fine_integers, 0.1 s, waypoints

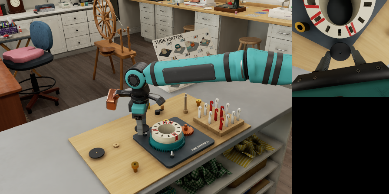R 648 312 67, 0 1 -100, -66 75 1, 59. Camera -82 839 674, 71 -54 -46, -63 -78 -5
64790,31209,6679,-11048,29405,143,5861

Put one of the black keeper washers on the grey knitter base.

64462,30287,6517,-11008,29433,89,5500
